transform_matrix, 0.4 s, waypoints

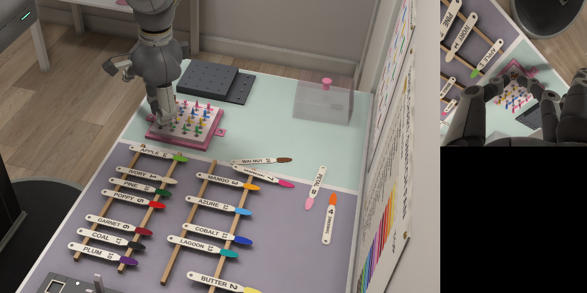R 475 32 65, -3 3 -100, -64 77 4, 13, tips 0 -20 176, 30 122 159, 0 17 178, -30 119 162. Base. Camera 799 -741 739, -18 71 -68, 96 26 3
matrix: -0.767 -0.641 -0.030 0.475 -0.642 0.766 0.030 0.032 0.004 0.043 -0.999 0.065; gripper: 0.013; thumb: 0.000 -0.020 0.176; index: 0.030 0.122 0.159; middle: 0.000 0.017 0.178; ring: -0.030 0.119 0.162
base: 0.000 0.000 0.000

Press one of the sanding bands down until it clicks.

matrix: -0.722 -0.690 -0.057 0.475 -0.692 0.720 0.055 0.032 0.003 0.079 -0.997 0.075; index: 0.030 0.125 0.156; ring: -0.030 0.123 0.158
